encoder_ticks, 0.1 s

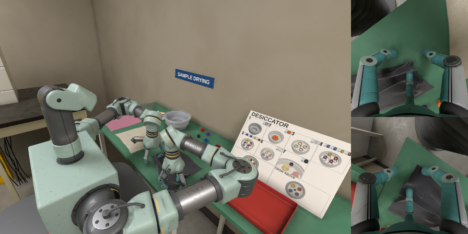R joints 94 22 -86 125 -126 125 150, 358 -80 18, 0 -14 -99, 0 99 -14, 61, tips 0 -38 147, 33 19 146, -34 19 146. L joints 94 34 -86 126 -129 126 138, 385 149 18, 1 14 -99, 0 99 14, 64, tips 0 39 146, 33 -20 146, -36 -21 147. Torso joints 246. Base. Camera -9 -484 616, 60 67 -44, 76 -65 3
3118,2296,1073,3470,619,3469,3755,61,0,-38,147,33,19,146,-34,19,146,3117,2432,1072,3481,583,3485,3618,64,0,39,146,33,-20,146,-36,-21,147,246,0,0,2048

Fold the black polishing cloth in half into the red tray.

3114,2294,1074,3483,618,3471,3767,62,0,-38,147,37,19,147,-33,18,146,3112,2430,1074,3495,586,3490,3631,60,0,39,146,34,-20,147,-30,-19,147,246,0,0,2048
